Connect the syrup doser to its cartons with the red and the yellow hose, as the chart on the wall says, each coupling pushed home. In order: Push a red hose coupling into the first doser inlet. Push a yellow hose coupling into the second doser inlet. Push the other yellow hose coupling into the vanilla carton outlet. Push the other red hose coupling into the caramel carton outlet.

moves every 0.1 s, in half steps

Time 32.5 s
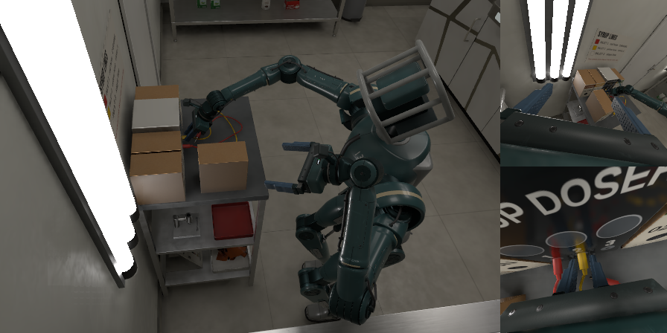C551 R450784515443582489485503599028e548722549 L525679395416540538537490592110e569715327

hold
hold
hold
R508486501 L488514517498498494500
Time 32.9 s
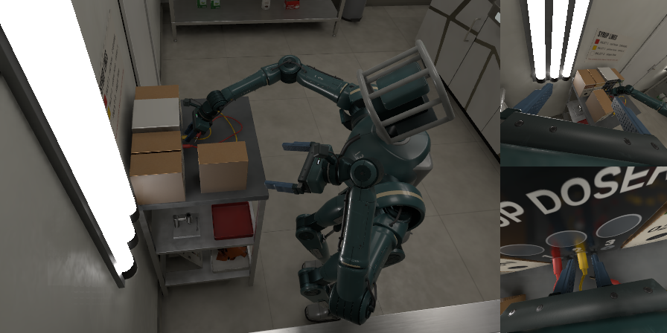C551 R450784515443582489485503599031e548722549 L524680396417541537536490593110e569715327

R515472503 L471532535494496489500
R518470507503494500500 L459546552492492486500
R521474504506484501503 L450554560492490483500
R525480503507474500500 L450556563493490480500
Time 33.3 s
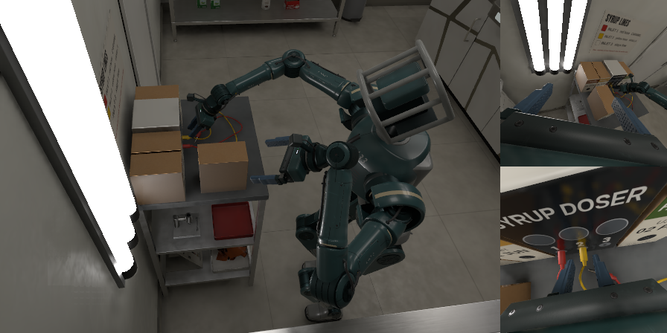C551 R455777515444582487477500597034e552718553 L514690408420552530530491595110e559713335

R534486505509468498500 L451556565493492480500
R541492504510466500500 L453556564493492480500
R547494502508466501500e530492533 L453560564493490480500e462484552
R550498502507466500500 L454560565494488482500e467480553
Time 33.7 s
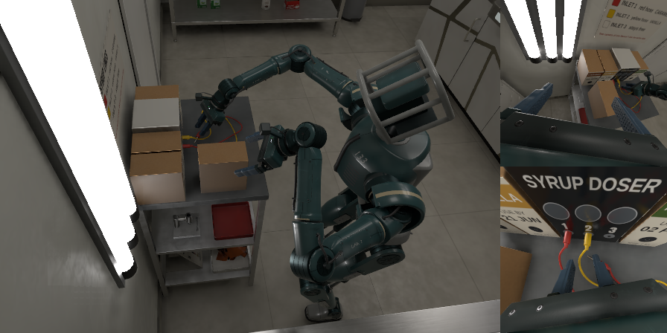C551 R464775516448583479452493588034e558717560 L504703422427566521521493598110e549711348

R550498502507466500500 L456558564495488484500
R550500502506464501500 L456558564494488482500
R550500502504464499500 L457560566494488482500
R548502501504466499500 L460560566497488482500
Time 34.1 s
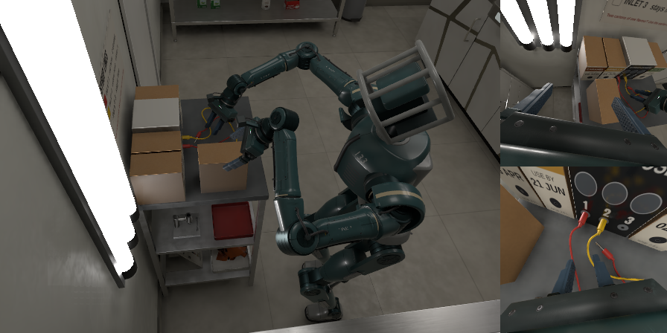C551 R475775517455584470431488571034e565718567 L494717437436576511511495599110e540710363

R546502500503466500500 L461560565497488482500
R543502500502464499500 L463564566497486482500
R538504501500464497500 L465564567497486482500
R534504499500464497500 L465564567497486482500
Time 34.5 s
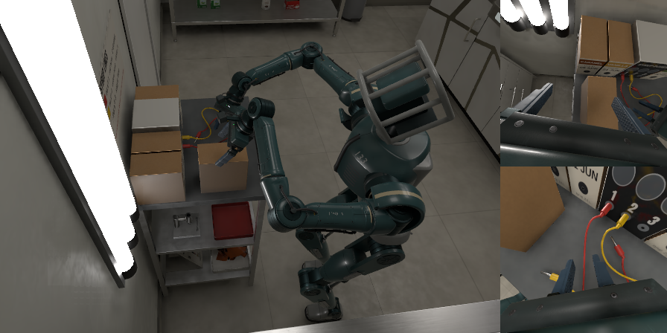C551 R484776517465585460414488550034e570720571 L486731451447585501499498600110e535712382

R533502500500464497500 L469562564498484484500
R532504499499464498500 L473560561499484486500
R530504497499464498500 L477554555499486486500
R526506495498466497500 L482540542502490489500
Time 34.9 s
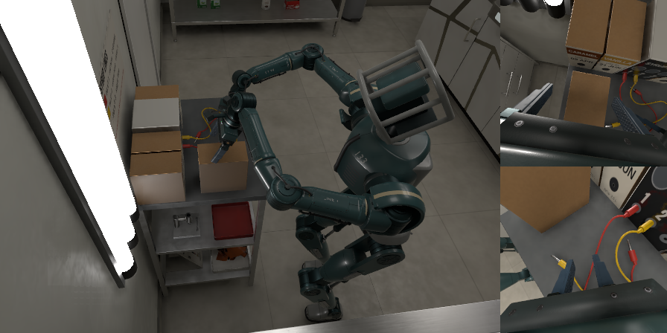C551 R491777516478585452404489524034e572722572 L480743464457590494487501599110e535715401

R524506495498464497500e490500493 L486530528502494493500
R522508493498464497500 L491516514500498497500
R522508493496466495500
R522510493496466495500
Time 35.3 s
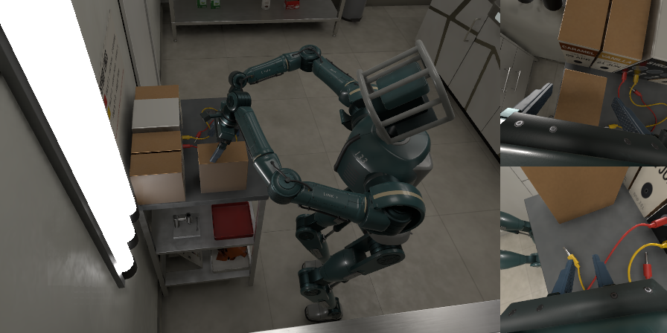C551 R496779515495584446400493498034e570723571 L479746467459591493486501599110e535716407

R522512493496464495500
R521512491496464495500 L500500500
R518512491496466495500
R516512491498468494500
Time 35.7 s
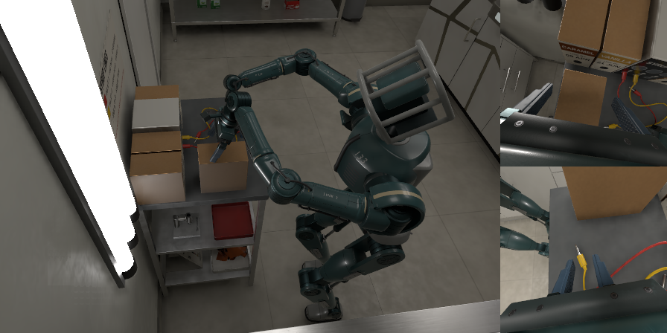C551 R501781513512583445404496471034e565726567 L479746467459591494486501599110e535716407

R514512492498472494500
R511508494499478496500
R508504497499486496500
R503502498499492498500
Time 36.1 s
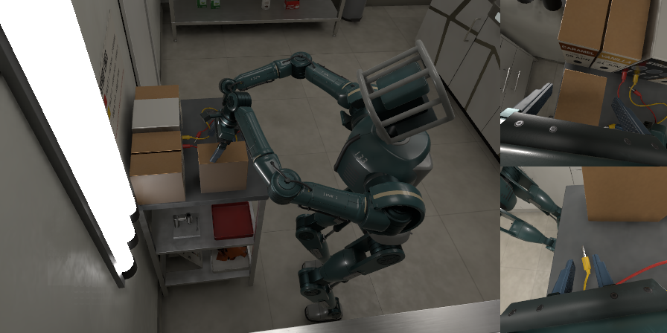C551 R503783512523581447409498458034e561727564 L479746467459591494486501599110e535716407

R502502499
hold
hold
hold
R502500499500502500500 B500498502
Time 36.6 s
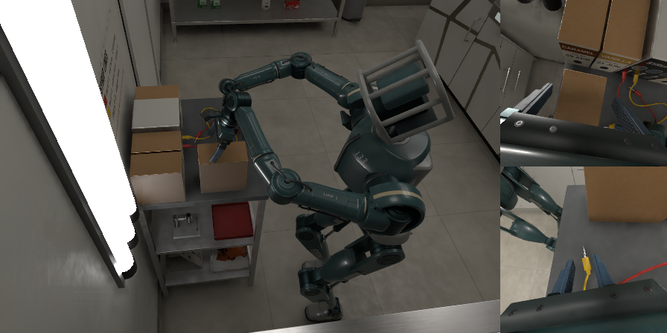C551 R503783511524581447410498457034e561727564 L479746467459591494486501599110e535716407

R506500498 L503500500 B501495505
R509500498500504500500 L506500501500502500500 B502492508
R510500497 L506500501500504500500 B502490510
R513500497500504500500 L506500501500506500500 B502488511
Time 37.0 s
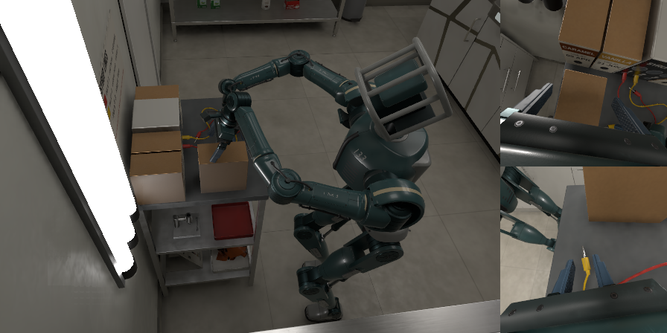C551 R503783511524581447410498457034e559727567 L479746467459591493485500599110e536716407

R515500496500506500500 L508500501500506500500 B502487512
R515500496500506500500 L508500501500506500500 B502487513
R513500497502504499500 L507500500 B502488512
R510500497500504500500 L504500499502504499500 B502490510
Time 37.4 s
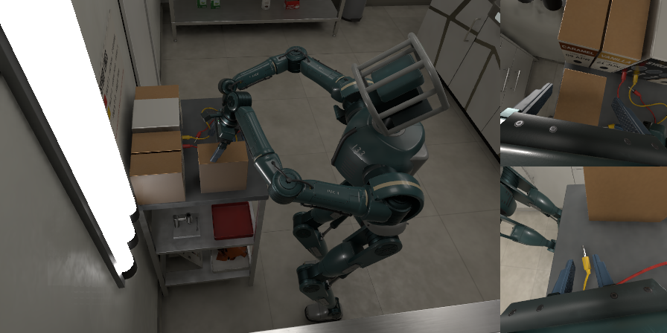C551 R503783512524582447410498457034e557727573 L479746467459591494485500599110e536717407

R509500496 L504500499 B501492508
R506500498500502500500 B501495505
hold
hold
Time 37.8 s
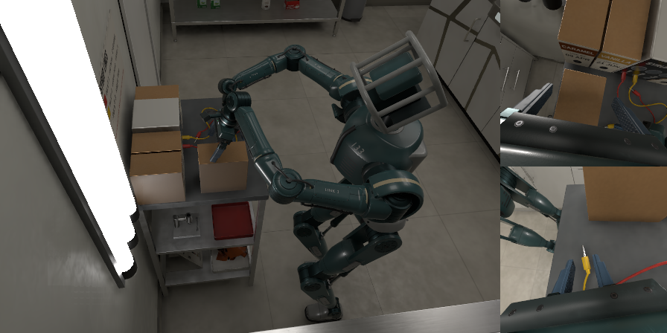C551 R503783512523582447410498457034e556727575 L479746467460591494485500599110e536717407

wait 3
R500500500
hold
hold
R500516500500498500500 L503520500
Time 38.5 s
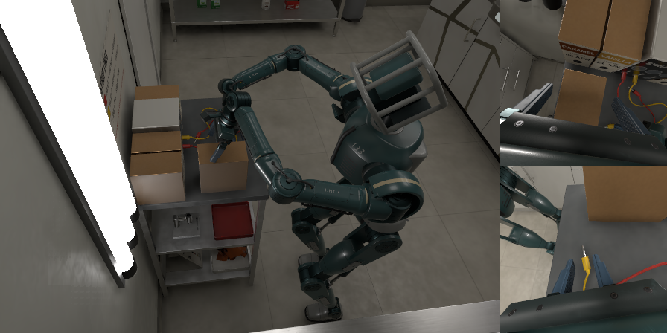C551 R503783512523582447410498457034e556727575 L479746467460591494485500599110e536717407

R499532498500494497500 L506542501498500501500
R499536498 L504558499
R500532500500498500500 L502562499
R500528500 L501562502
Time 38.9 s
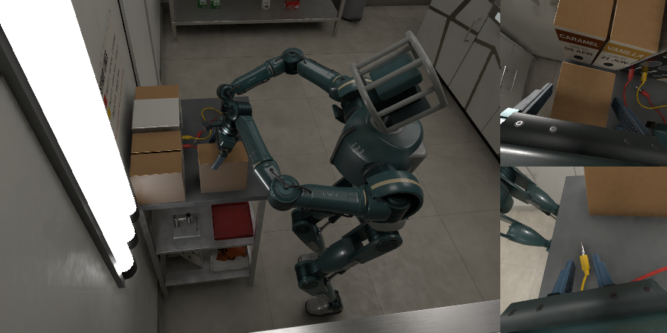C551 R503790511526581448411499455034e554730573 L480758467459591493485500599110e536723405

R500524500 L500556500
R500516500 L500534500
R500506500
L500500500
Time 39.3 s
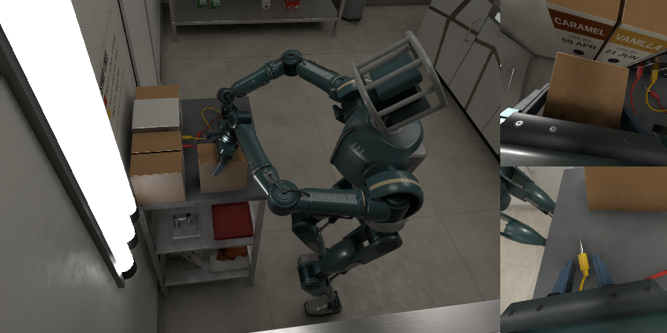C551 R503794511526581448411499455034e554731573 L480766467459591493485501599110e536727405

R500502500500500500466 L500500500500500500460
L500500500500500500460
L500500500500500500460
L500500500500500500460
